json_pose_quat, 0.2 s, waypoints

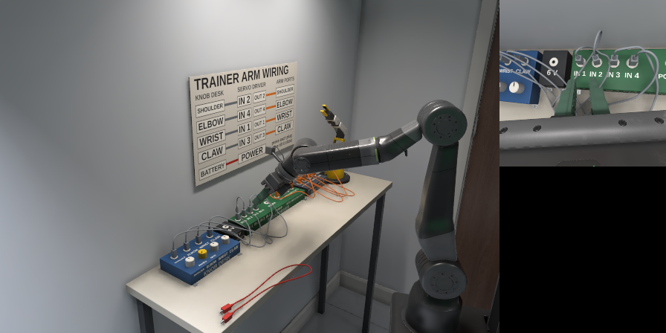R 609 -13 934, 64 4 -77, -15 -97 -17, 17. Base. Camera 247 1079 1463, 32 -89 -34, -94 -33 -1
{"arm": {"position": [0.609, -0.013, 0.934], "rotation": [0.054, -0.935, 0.098, -0.335], "gripper": 0.017}, "base": [0.000, 0.000, 0.000]}

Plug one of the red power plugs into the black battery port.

{"arm": {"position": [0.596, 0.008, 0.947], "rotation": [0.083, -0.935, 0.166, -0.301]}}
